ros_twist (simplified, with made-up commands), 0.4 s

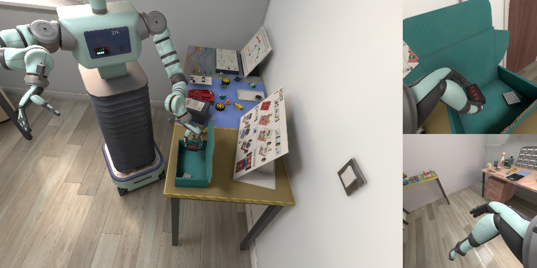R 450 -313 1131, 69 25 -68, 11 -97 -24, 81, tips 13 -10 103, 18 89 104, 3 90 105. L 605 178 915, 38 -26 -89, -58 -81 -1, 27, tips 13 -12 105, 12 -66 105, 5 -37 53. Base. Camera 1133 -152 1691, -55 38 -74, 48 87 9

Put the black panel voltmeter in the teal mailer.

right_twist: {linear: {x: 0.000, y: 0.000, z: 0.000}, angular: {x: 0.00, y: 0.00, z: 0.00}}
right_gripper: {position: 0.081}
right_thumb: {thumb_x: 0.000, thumb_y: 0.000, thumb_z: 0.000}
right_index: {index_x: 0.000, index_y: 0.000, index_z: 0.000}
right_middle: {middle_x: 0.000, middle_y: 0.000, middle_z: 0.000}
left_twist: {linear: {x: 0.085, y: -0.026, z: -0.018}, angular: {x: 0.00, y: 0.01, z: -0.32}}
left_gripper: {position: 0.012}
left_thumb: {thumb_x: 0.000, thumb_y: 0.000, thumb_z: 0.000}
left_index: {index_x: 0.000, index_y: 0.000, index_z: 0.000}
left_middle: {middle_x: 0.000, middle_y: 0.000, middle_z: 0.000}
cmd_vel: {linear: {x: 0.000, y: 0.000}, angular: {z: 0.000}}
